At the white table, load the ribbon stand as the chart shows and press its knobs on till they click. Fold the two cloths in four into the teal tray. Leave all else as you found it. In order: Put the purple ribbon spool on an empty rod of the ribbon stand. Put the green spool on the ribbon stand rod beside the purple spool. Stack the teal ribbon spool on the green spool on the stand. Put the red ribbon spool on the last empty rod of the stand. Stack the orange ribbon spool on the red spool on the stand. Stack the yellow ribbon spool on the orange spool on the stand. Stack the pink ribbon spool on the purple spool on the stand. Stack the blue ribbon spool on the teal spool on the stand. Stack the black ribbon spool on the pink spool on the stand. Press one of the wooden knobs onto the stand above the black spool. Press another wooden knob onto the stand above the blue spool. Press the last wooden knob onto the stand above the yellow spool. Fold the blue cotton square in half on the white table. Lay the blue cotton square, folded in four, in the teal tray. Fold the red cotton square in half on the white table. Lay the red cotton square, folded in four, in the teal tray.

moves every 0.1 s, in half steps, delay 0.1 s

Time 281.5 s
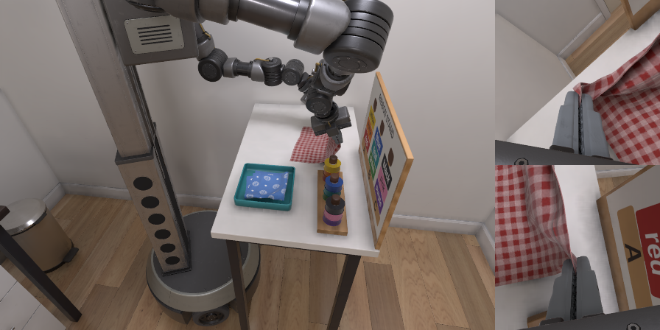C539 R565643452543588522590460482002e541540387 L573640500574564481435562456002e458602534

R525518495494502497500 L525518495499500506500
R519514494494502497500 L521516497499500506500
R513508496 L512508498
hold
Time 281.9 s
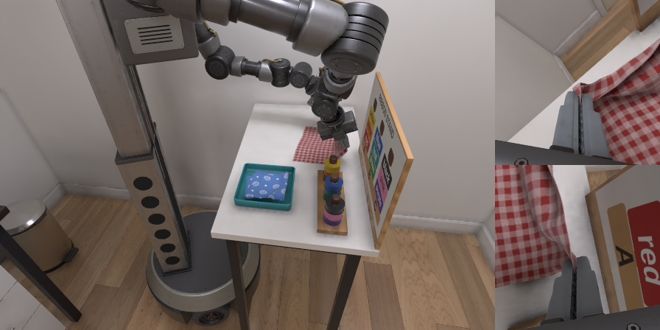C539 R570647450544588518589458482002e541542390 L578644499572567480433559455002e465599532

hold
hold
L500500502
hold
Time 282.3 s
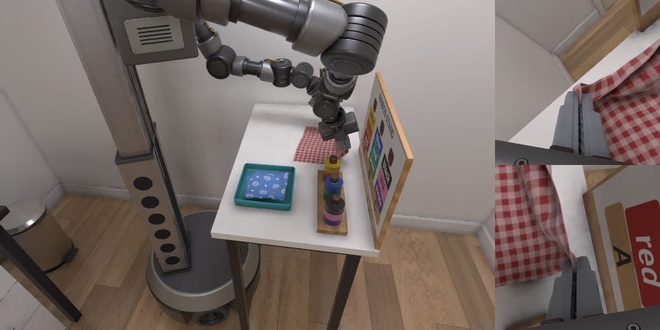C539 R571647450545588518589458482002e541542390 L579645498572567480433559455002e466599532

R494500501 L498500502500500504500
R485498504498502498500 L496498501497500508500
R479496505498504498500 L494498501497500510500
R479494507498504500500 L492498503497500512500
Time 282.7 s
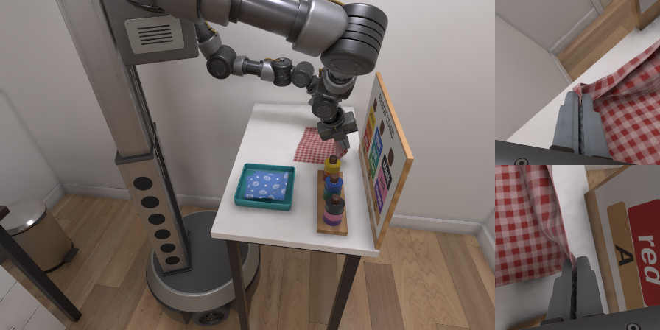C539 R569647450545588517589458482002e541543390 L578645499570569480431557455002e466599531

R477494507498504500500 L492498503496500514500
R475496507496504500500 L492498503496500514500
R475496507496504500500 L490500503496500514500
R475496507496504500500 L487500504496500516500
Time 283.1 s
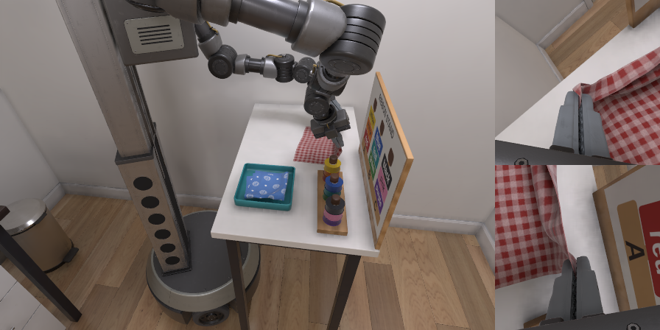C539 R564646452546588514588457480002e541543392 L577644499563574478426549454002e467598531

R475498507498504500500 L485502504494500517500
R475500509498504500500 L485504504494500515500e511496495
R475502507498506500500 L483506504494500515500e508496497
R475504507498506500500 L483504506494500517500
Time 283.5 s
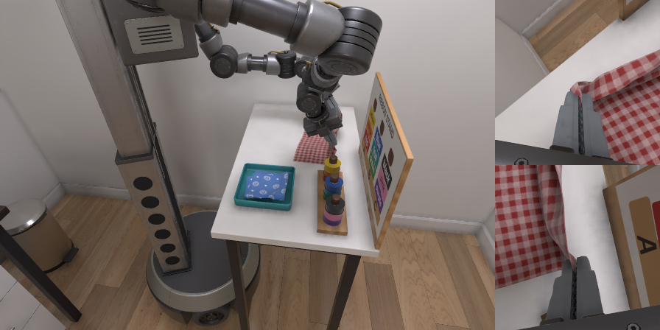C539 R559646454546588511587457478002e540545395 L574645500555580475422539452002e469598529

R477504507498504500500 L481504506494500517500
R477504507498504500500 L481506506494498515500
R475506507498504500500 L481508506494498515500
R475506507498504500500e495512524 L479508505494500517500
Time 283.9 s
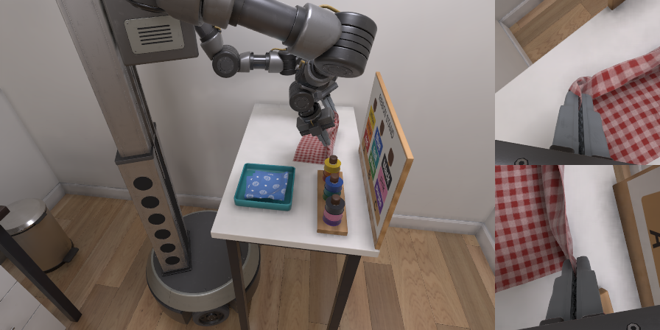C539 R554646455547588509587456476002e540548399 L570646501545585472418527450002e470597527

R475508507498506500500 L477508505496500518500
R473512507498506498500 L475512507496498516500
R471514506498506498500 L475516507496496514500
R473514507498506500500 L473516505496496514500
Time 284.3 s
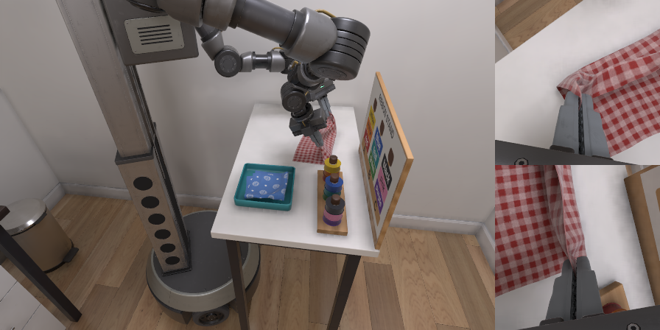C539 R549648457547588506585456473002e538551403 L566648503535588469416516448002e472596524

R475514505498506500500 L473516505496496514500
R475512507498504500500 L477516507496496514500
R479510505498504500500 L481514506499498512500e502500502
R481512506498504500500 L483510504499498510500e503500506
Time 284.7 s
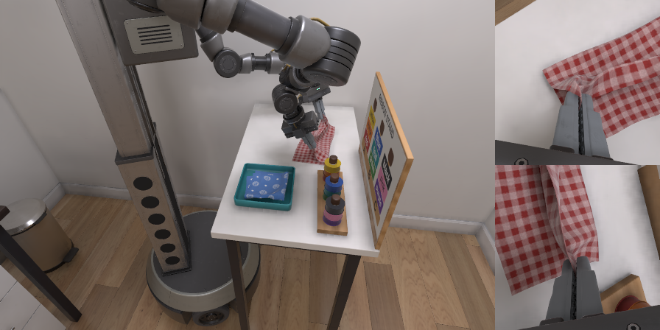C539 R543651458548588503584455470002e536556407 L560651504528590468416506445002e471596522

R488508502 L488506502
hold
L498500500
L500500500
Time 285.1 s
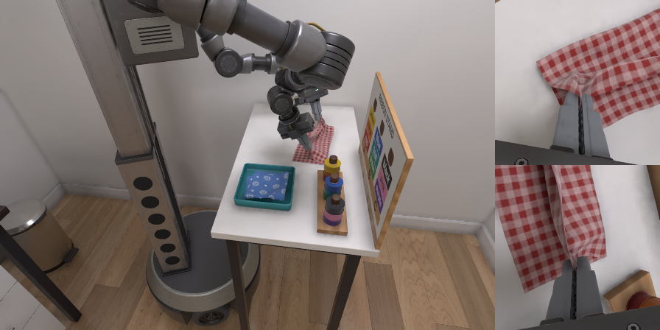C539 R541653459548588501584455469002e534559410 L558653505524591467417502445002e471596523

hold
hold
R498502500498502498500 L496502501498500500500
R492506501 L492506503
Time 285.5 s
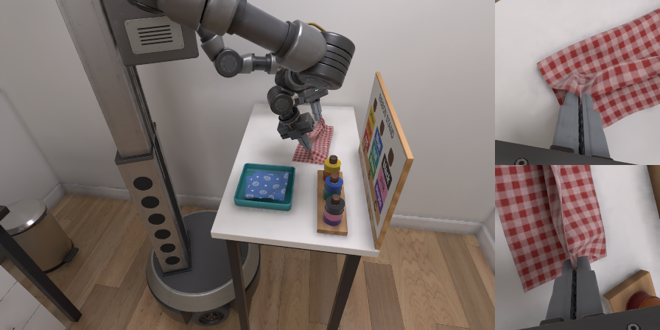C539 R541653459548588501584455469002e534559409 L558653505524591467417502445002e471596523

R488510500496500498500 L488510502498500498500
R488510500 L486510502499500496500
R486512500496500498500 L484510502499502496500
R486514500496500498500 L483512504497502496500
